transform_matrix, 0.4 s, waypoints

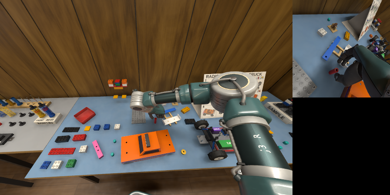R 512 37 892, 3 -2 -100, 59 -80 3, 29, tips 15 25 124, 24 69 125, 6 69 125, -10 40 66, -21 39 60. Base. Camera 136 16 1391, 72 15 -68, 21 -98 0
matrix: 0.804 0.594 0.026 0.512 0.594 -0.804 -0.024 0.037 0.007 0.035 -0.999 0.892; gripper: 0.029; thumb: 0.015 0.025 0.124; index: 0.024 0.069 0.125; middle: 0.006 0.069 0.125; ring: -0.010 0.040 0.066; little: -0.021 0.039 0.060
base: 0.000 0.000 0.000

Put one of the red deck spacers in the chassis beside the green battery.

matrix: 0.804 0.594 0.027 0.512 0.594 -0.804 -0.023 0.036 0.008 0.035 -0.999 0.867
